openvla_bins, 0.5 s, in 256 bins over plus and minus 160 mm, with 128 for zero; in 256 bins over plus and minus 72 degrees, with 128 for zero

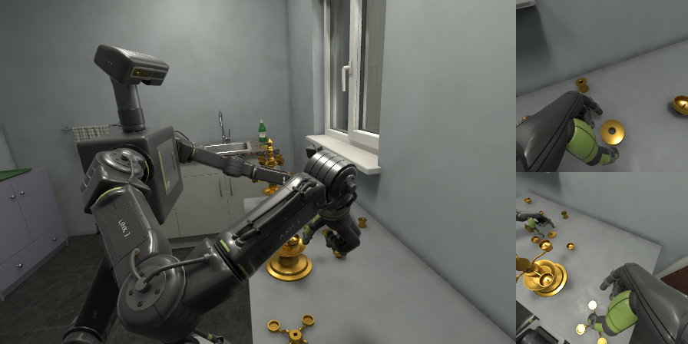R 136 154 560, -37 71 60, 92 21 32, 30, tips 15 16 124, 15 78 125, 7 44 74, -10 40 66, -22 39 60. L 292 223 1065, 9 98 -17, -100 9 -1, 43, tips 15 -7 125, 15 -86 126, 6 -44 75, -10 -40 66, -22 -39 60. Base. Camera 572, -8 -96 -28

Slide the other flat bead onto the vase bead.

128 128 128 128 128 128 79 128 128 128 128 128 128 128 128 128 128 128 128 128 128 128 130 145 126 128 127 128 88 128 125 128 128 134 128 128 128 128 128 128 128 128 128 128 128 128 128
